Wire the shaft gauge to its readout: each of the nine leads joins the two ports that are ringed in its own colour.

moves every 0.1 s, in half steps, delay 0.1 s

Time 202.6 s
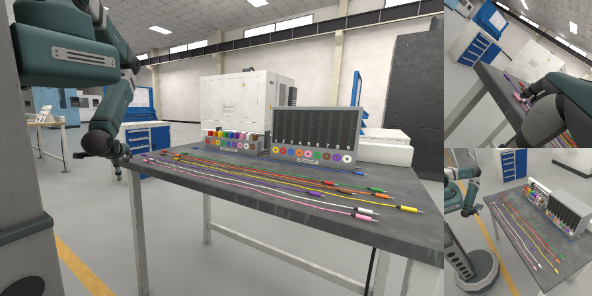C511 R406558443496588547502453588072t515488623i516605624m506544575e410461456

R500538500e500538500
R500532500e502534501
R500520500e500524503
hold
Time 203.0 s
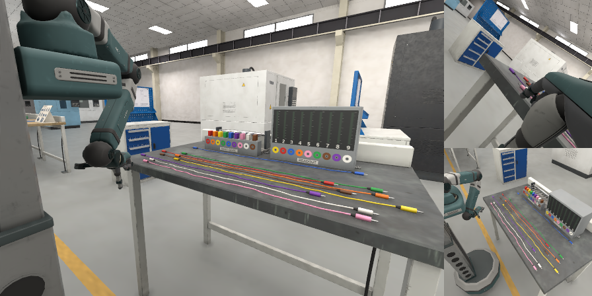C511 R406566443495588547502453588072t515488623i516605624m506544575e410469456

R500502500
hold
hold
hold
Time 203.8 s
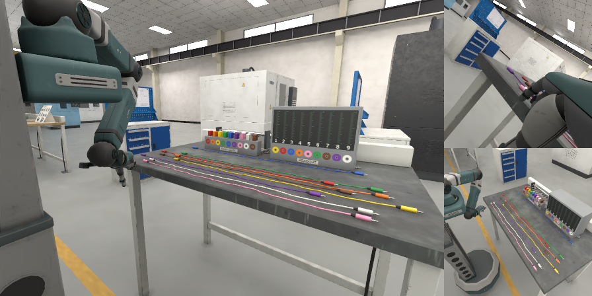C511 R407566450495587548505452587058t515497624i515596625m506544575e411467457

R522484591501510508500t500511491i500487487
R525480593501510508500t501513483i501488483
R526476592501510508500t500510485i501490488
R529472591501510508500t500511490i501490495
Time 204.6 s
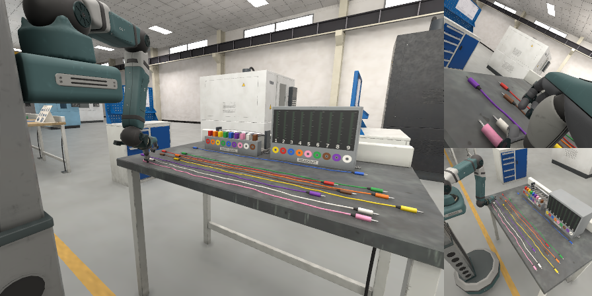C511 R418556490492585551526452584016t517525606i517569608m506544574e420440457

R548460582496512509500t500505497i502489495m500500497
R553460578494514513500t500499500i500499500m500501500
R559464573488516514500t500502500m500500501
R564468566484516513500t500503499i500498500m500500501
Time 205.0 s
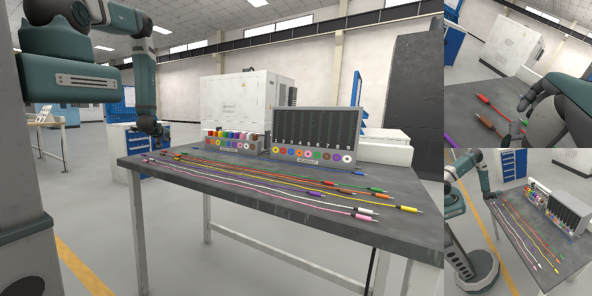C511 R428547508490587548538459583011t517528606i518563606m506544573e425427454

R564476555480518515500t501512495i502488494m500500497
R562488541477518516500t501500501i500501501m500500501
R553498525475516514500t500497502m500500501
R545506512474514513500
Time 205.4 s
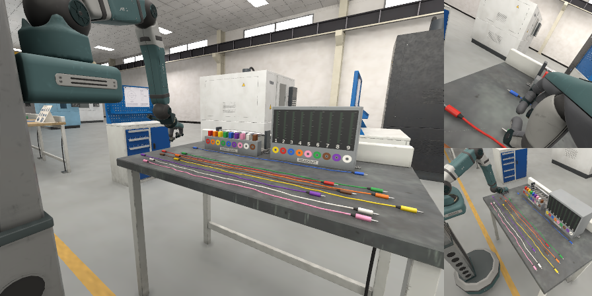C511 R441544519484592535552477582004t518533604i518560606m506544573e431419450

R537508504475512512500
R526508498479508510500
R517506497484506506500t500499500
R511504498489504505500
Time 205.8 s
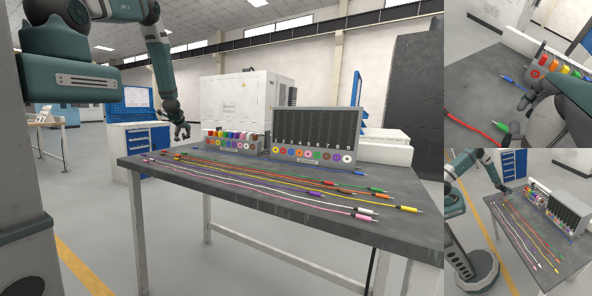C511 R447545520478595521560496580011t517529606i518565608m506544574e434417448

hold
R501502498
hold
hold
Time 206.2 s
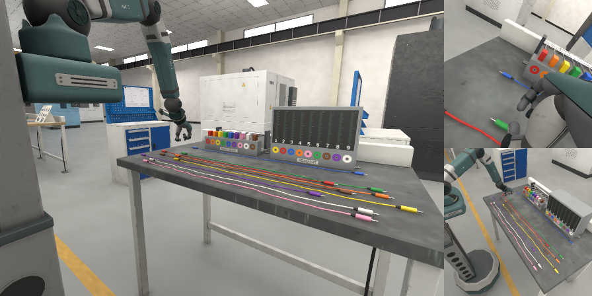C511 R448546519477596518561500579011t517528606i518565608m506544574e435417448

B501500500
B510500500
B524500500
B533500500
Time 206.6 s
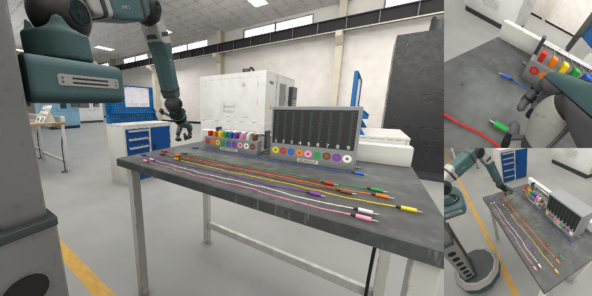C511 R449545521478596518561499579011t517528606i518565608m506544574e436417449

B531500500
B519500500
hold
hold
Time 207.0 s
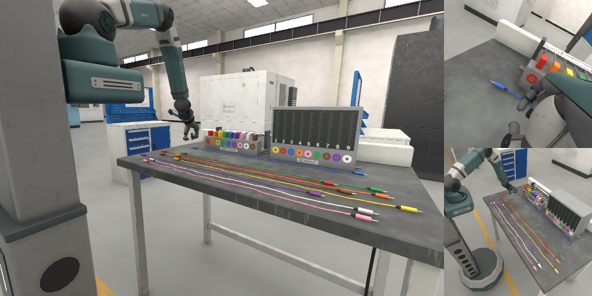C511 R456546531477596517561500579011t517528606i518565608m506544574e443417459

hold
hold
hold
hold
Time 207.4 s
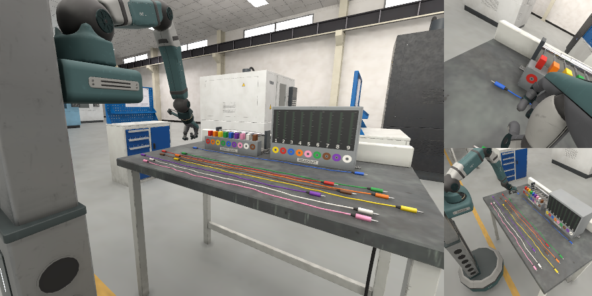C511 R456546530477596518561500579011t517528606i518565608m506544574e442417459

R499500502t500499500i500501500
R503502517496500502500t499488502i498513500
R505504535492498501500t498483510i497522513
R505506552489496502500t499477516i498531517
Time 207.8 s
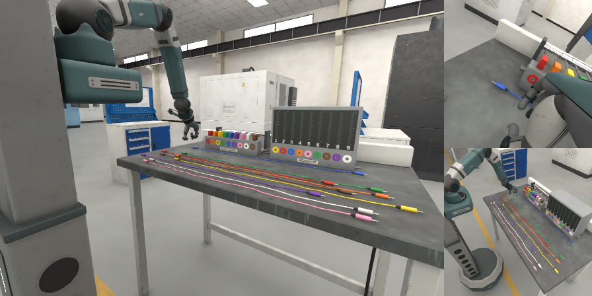C511 R456546533476596516561502579021t517522608i517572609m506544574e442418459

R505508562485496504500t500472514i500527512
R505510562485498504500
R504508554488498504500t499487502i500505500
R504504539492498501500t499495500i500501500
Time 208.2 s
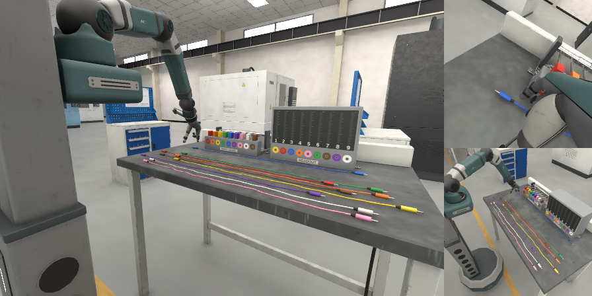C511 R457548545474596504558512580066t516492624i516603624m506544574e442426462

R503502527494498501500
R501502513
hold
R500500500
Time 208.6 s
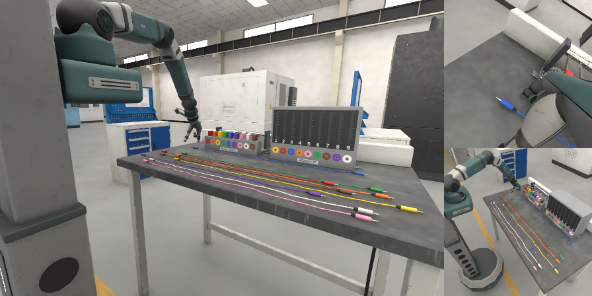C511 R457549550473596500557516580069t515490624i515604624m506544574e442432464

R500500500
hold
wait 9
R500520500
R500538500
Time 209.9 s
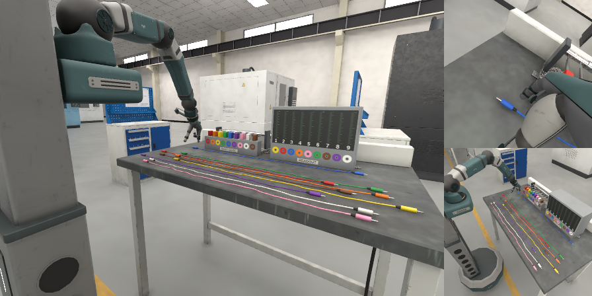C511 R457549550473596501558516580069t515489624i515604624m506544574e442432464

R498540499
R496534495
R490520486
R483508476502500501500
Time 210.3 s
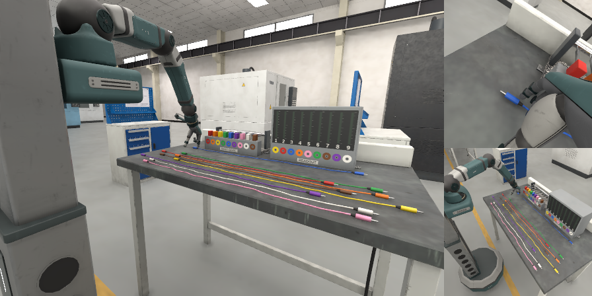C511 R457557550473596500557516580069t515489624i515604624m506544574e442439465

R481500472
R480500469
R479500471500502503500
R479500471
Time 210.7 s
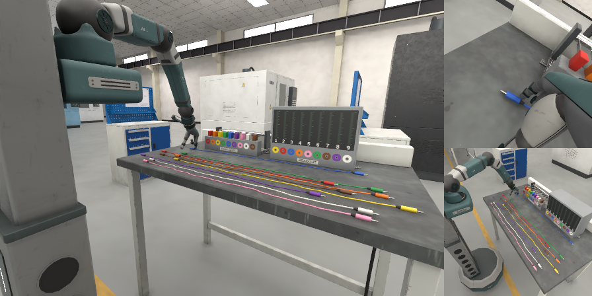C511 R453558544472596501557515581069t515489624i515604624m506544574e440435465

R478500472
R478500472
R479500471502500501500
R481498472
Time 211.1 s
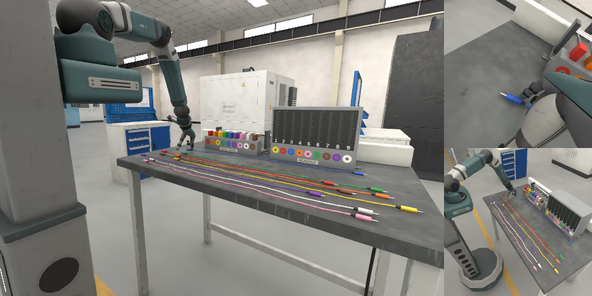C511 R448558538471596502558516580069t515489624i515604624m506544574e439430464

R485484480
R491470489
R495468494499500502500
R498470499
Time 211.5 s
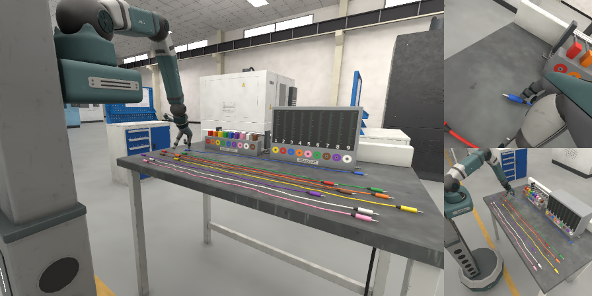C511 R445555533471596503558515580069t515489624i515604624m506544574e437425463

R500482503
hold
R500498500500500500500
R500498500
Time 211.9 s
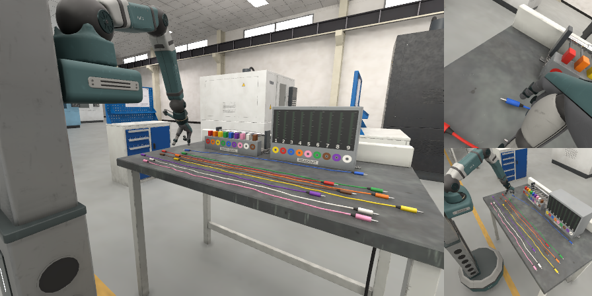C511 R445551533470595503558516580069t515489624i515604624m506544574e437421462

hold
hold
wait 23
R494502498502500501500t500513501i500485500
R487504498506502502500t500515500i500483497
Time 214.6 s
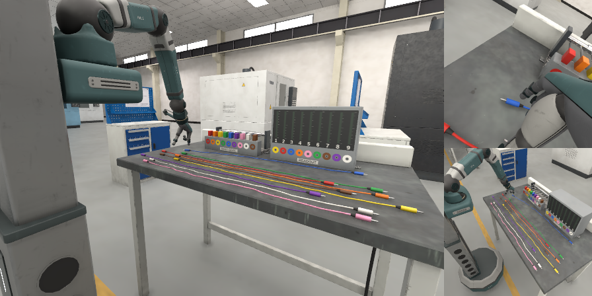C511 R445551533470595503558516580069t515489624i515604624m506544574e437421462

R481504496509502501500t500513498i500485494
R476504496509502501500t500509493i501487484
R471506497510502502500t500511486i501489486
R466506496512504504500t500510485i501491490
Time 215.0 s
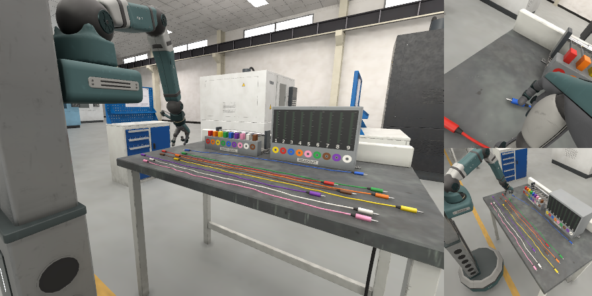C511 R441551532469595508559512580042t516506622i516583617m506544574e435421462

R466508493514504505500t501511488i501491497
R467508494514502505500t501511494i500495499
R467508494511502505500t501509498i500495500
R467506494511502505500t501508499i501495500
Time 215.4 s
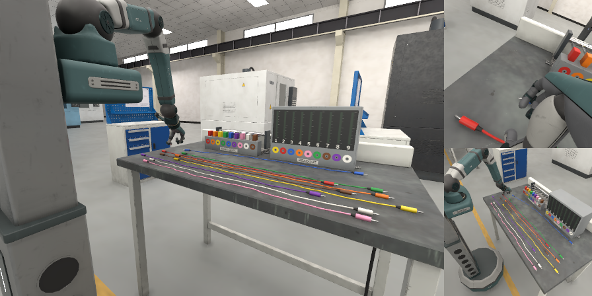C511 R434553532466592518560506580022t517520607i517571608m506544574e432423463

R469506495511502505500t500502499i501494498m500500499
R475504497509502504500t500498500i501497500m500500501
R480504498508500503500t500500501i500499501
R482504497508500503500t500502500m500500501
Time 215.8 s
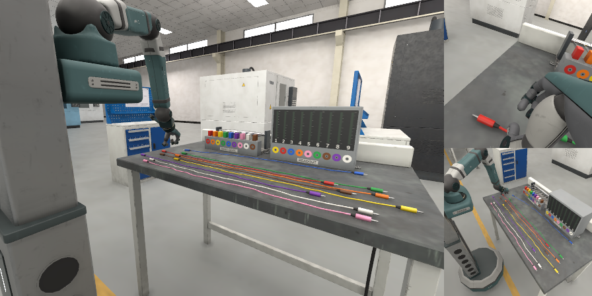C511 R427554531463589526561502579014t517525606i518565606m506544574e429424464

R485502497i500497499
R490502498503500502500t501512495i502488494m500500497
Rt500501500i499501500m500500499
Rt500499501i499504502
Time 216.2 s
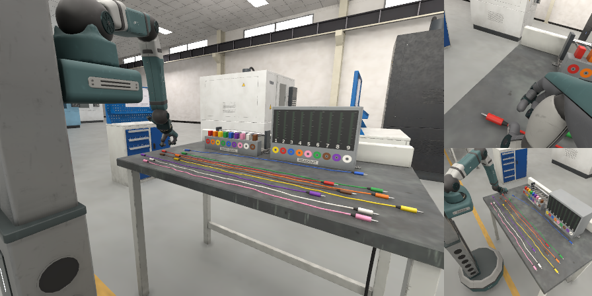C511 R424554531462588529561500579008t517529605i518562606m506544574e427426465

Rm500500502
Rm500500501
R499502502
R490510510
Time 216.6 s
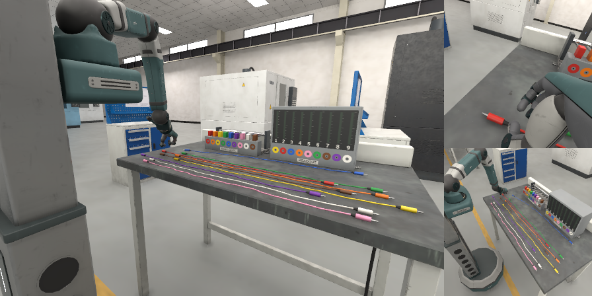C511 R424555531462588530561500579011t517529606i517565608m506543574e427426465

R483518517502498501500
R480526522502496501500
R481530521
R488528514
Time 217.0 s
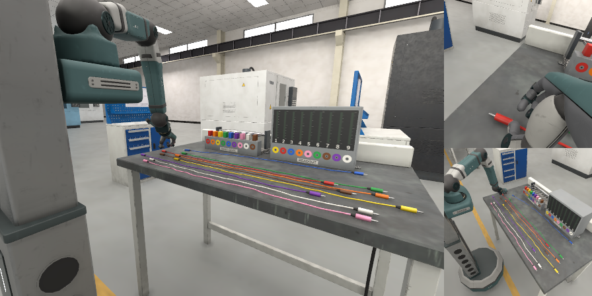C511 R421558534461587530560500580011t517528606i517565608m506543574e425431466

R495522507
R499518502500500500500
R500514500
hold
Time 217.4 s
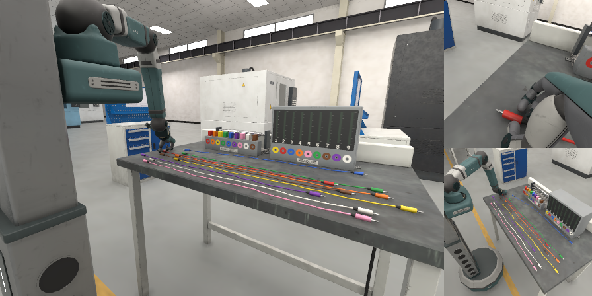C511 R419564536460587529559500581011t517528606i517565608m506543574e424436468

hold
R500500500
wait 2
R500502500
R500504500
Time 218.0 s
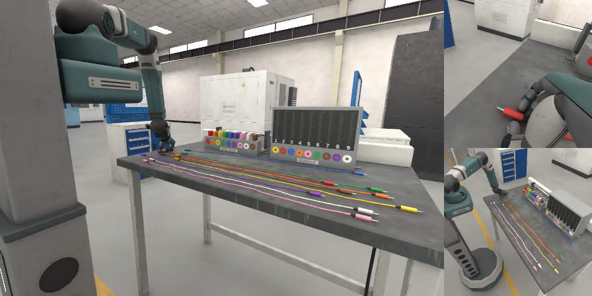C511 R419565536460587529559500581011t517528606i517565608m506543574e424437468

R500504500
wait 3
R498500499t500505500i500495500
R500502497498498499500
Ri501495500
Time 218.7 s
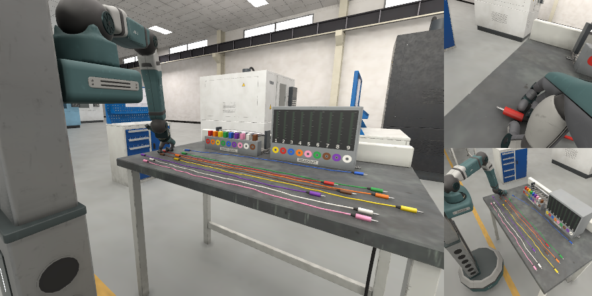C511 R419565536460587529559500581010t517529606i517565608m506543574e424437468

R500502500500500500500i501495500
Rt500501500i501495500
Rt500502500i500495500
R500502500t500499500i499500500
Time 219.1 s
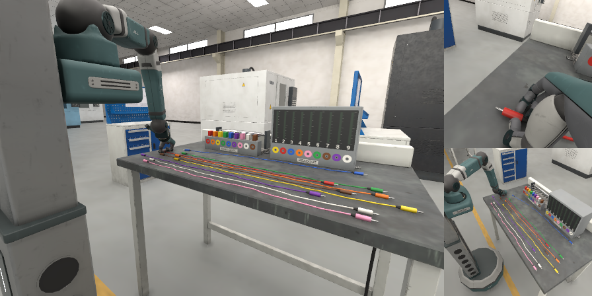C511 R419565536460587529559500581003t518533606i519558608m506543574e424437468

Rt500502498i500497498m500500499
Rt500506497i501494496m500500497
Rt501509496i502492495
Rt501506497i501494497m500500497
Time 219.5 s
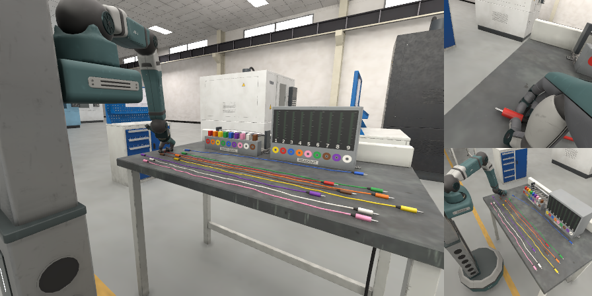C511 R419565536460587529559500581001t518534605i519556607m506543573e424438468

R500498500t500504499i500496499m500500497
R500488500t500503499m500500497
R500478500i501496499m500500497
R500474500i501496498m500500497
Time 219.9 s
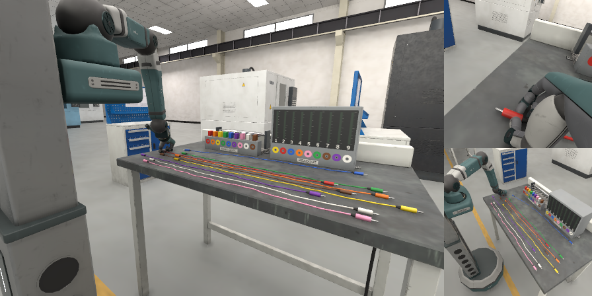C511 R419564536460587529559500581000t518535606i519556608m507544569e424437468

R500478500
R500486500m500500497
hold
hold
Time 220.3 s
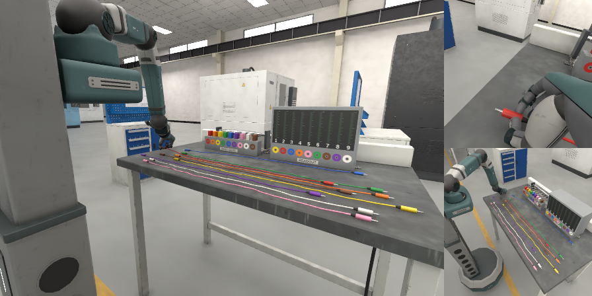C511 R419560536460587529559500581000t518535606i519556608m507544566e424432467

R503478500499502502500m500501498
R506458499499504504500
R513454499498514510500
R522462496495522518500
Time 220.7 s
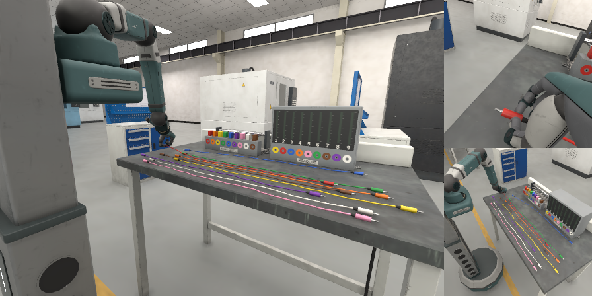C511 R419555536460587529560501580001t518535606i519556608m507544563e425428466

R527474497492526521500
R529482496492528521500
R529484496492528521500
R529488496493528520500
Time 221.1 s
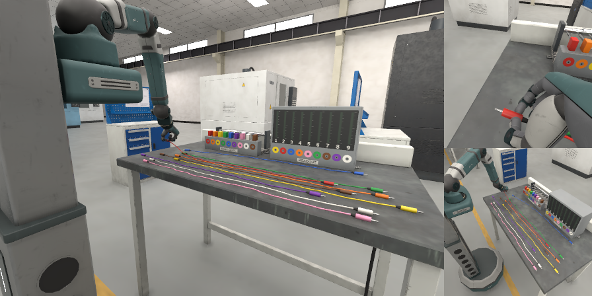C511 R424549535453582533573515567001t518535606i519556608m507545563e427422463

R532492496493530520500
R532496496493530520500
R532496496493530520500
R532498496495530518500
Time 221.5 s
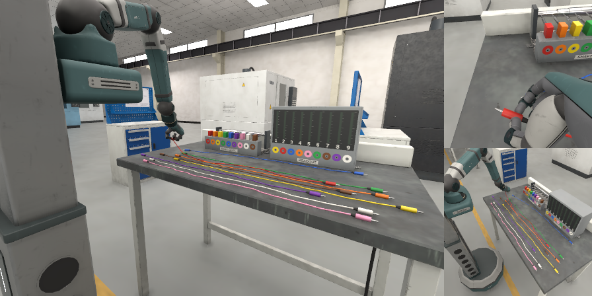C511 R431547535448575541582530548001t518535606i519556608m507545563e431419462

R535498495495530518500
R535498495495530518500
R532498496495530518500
R532500496495532518500
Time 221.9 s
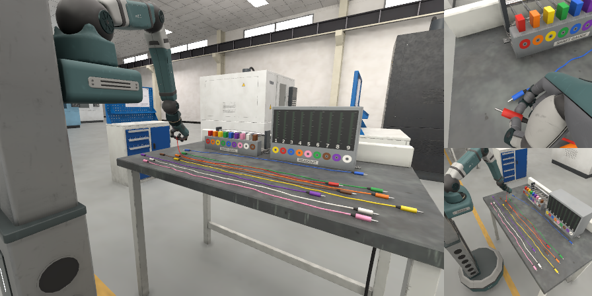C511 R438546534448570549585544527001t518535606i519556608m507545563e434418461

R535500495495532518500
R535498495494532515500
R532498496494532515500
R532498496494532515500
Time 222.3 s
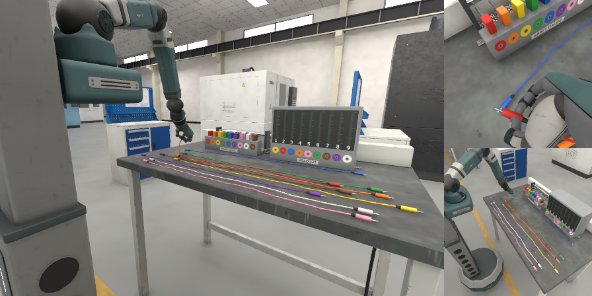C511 R445546534452565559582557504001t518535606i519556608m507545563e437418460

R532498496494532515500
R534500497494532515500
R534502500495532514500
R535506505495532514500
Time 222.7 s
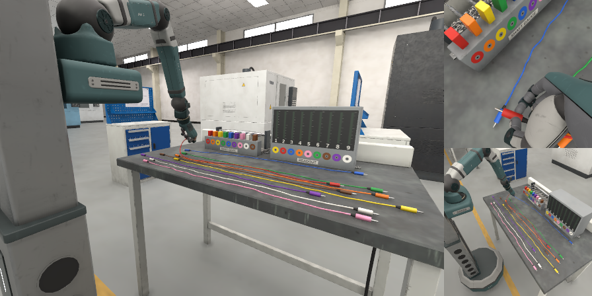C511 R452545533459562567573567482001t518535606i519556608m507545563e440418460

R538514519495532514500
R543522533495532514500i501495497
R544528542496526509500t501504498i501494497
R540530547497520508500t501506497i501493496
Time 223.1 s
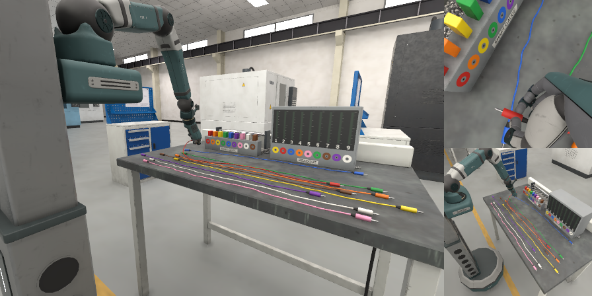C511 R461548538470561574558573464001t518535606i519556608m507545563e443423461

R531524539499514504500t501507497
R522512528499508502500t501508496i502492495
R514504515t500507497i501493496
Rt500503499i500496498
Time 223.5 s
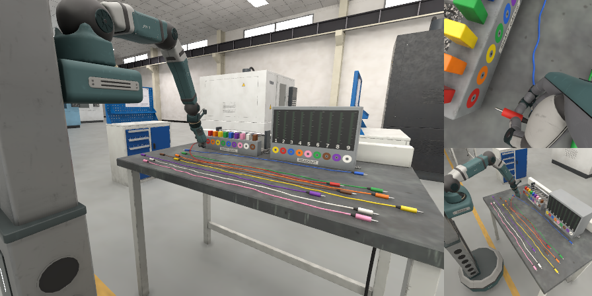C511 R468553547476561575550574456001t518535606i519556608m507545563e446434463

hold
hold
hold
R508500510503500500500
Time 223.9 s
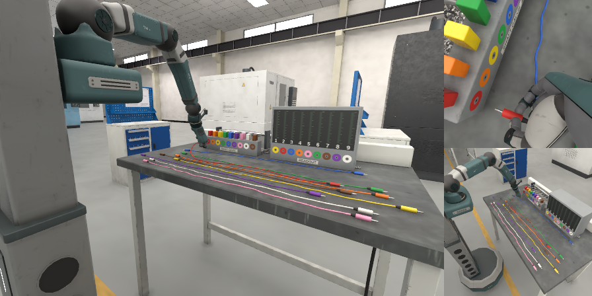C511 R469553547476561576550574456001t518534606i519556608m507545563e446435463

R517500521504500498500
R518502523504500498500
R516502519
R510500510
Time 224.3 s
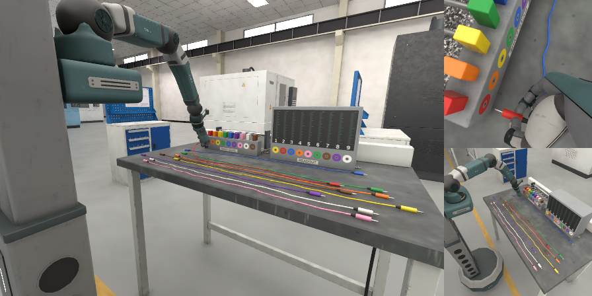C511 R471554551476560577551575458001t518534606i519556608m507545563e447438464

hold
hold
hold
R502500504502502501500
R504498505
